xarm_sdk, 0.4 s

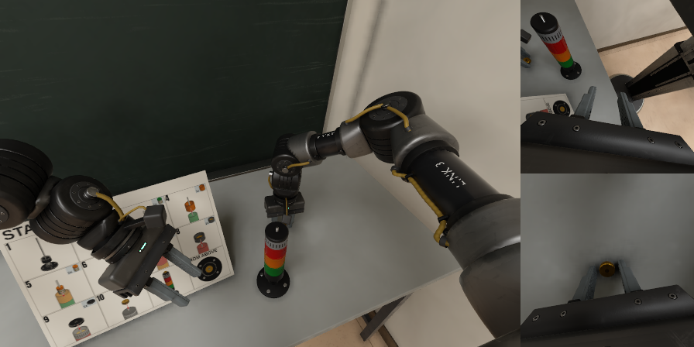R 577 -235 14, 0 0 -100, 10 100 0, 39. L 349 39 241, -32 -56 -77, -87 50 0, 40. Base. Head -17 41. Camera 131 -25 657, 72 -22 -66, -29 -96 0
right.set_servo_cartesian([576.6, -235.0, 14.3, -179.9, 0.1, 174.4])
right.set_gripper_position(302)
left.set_servo_cartesian([348.7, 38.7, 240.6, 179.8, -40.0, -119.8])
left.set_gripper_position(307)
base.move(0.0, 0.0, 0.0)
head.move(-17.0, 41.1)

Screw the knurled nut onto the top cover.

right.set_servo_cartesian([576.2, -234.7, 14.4, -180.0, 0.2, 174.3])
right.set_gripper_position(194)
left.set_servo_cartesian([348.6, 38.9, 240.7, 179.8, -40.0, -119.8])
head.move(-16.9, 41.0)
